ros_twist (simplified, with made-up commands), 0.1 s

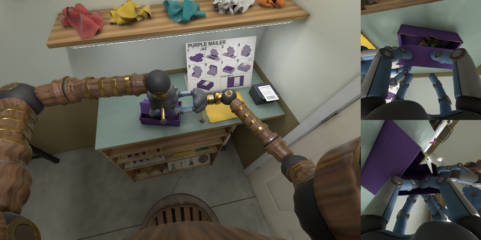R 636 -39 981, 13 97 -19, 11 17 98, 7, tips 0 -17 175, 12 -8 170, -2 10 171, -14 1 174. L 608 4 1020, 42 -3 -91, -60 74 -30, 78, tips 0 49 179, 47 4 178, -1 -48 179, -49 0 179. Base. Head -7 57. Camera 106 -10 1645, 53 -7 -84, -13 -99 0

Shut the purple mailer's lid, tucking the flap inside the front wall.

right_twist: {linear: {x: 0.000, y: 0.000, z: 0.000}, angular: {x: 0.00, y: 0.00, z: 0.00}}
right_gripper: {position: 0.000}
right_thumb: {thumb_x: 0.000, thumb_y: 0.000, thumb_z: 0.000}
right_index: {index_x: 0.000, index_y: 0.000, index_z: 0.000}
right_middle: {middle_x: 0.000, middle_y: 0.000, middle_z: 0.000}
right_ring: {ring_x: 0.000, ring_y: 0.000, ring_z: 0.000}
left_twist: {linear: {x: 0.000, y: 0.000, z: 0.000}, angular: {x: 0.00, y: 0.00, z: 0.00}}
left_gripper: {position: 0.082}
left_thumb: {thumb_x: 0.000, thumb_y: 0.000, thumb_z: 0.000}
left_index: {index_x: 0.009, index_y: -0.031, index_z: -0.004}
left_middle: {middle_x: 0.000, middle_y: 0.000, middle_z: 0.000}
left_ring: {ring_x: 0.000, ring_y: 0.000, ring_z: 0.000}
cmd_vel: {linear: {x: 0.000, y: 0.000}, angular: {z: 0.00}}
head: {pan: 0.00, tilt: 0.00}
